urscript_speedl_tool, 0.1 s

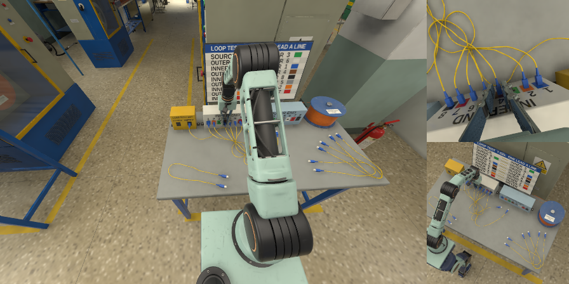R 74 629 643, 0 100 2, -100 0 -7, 21. Base. Camera 701, 0 79 61, 100 0 0

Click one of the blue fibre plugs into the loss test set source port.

speedl(in_tool([0.048, 0.002, -0.057, -0.01, -0.01, 0.07]), a=5)
rq_move(206)
set_base([0.000, 0.000, 0.00])
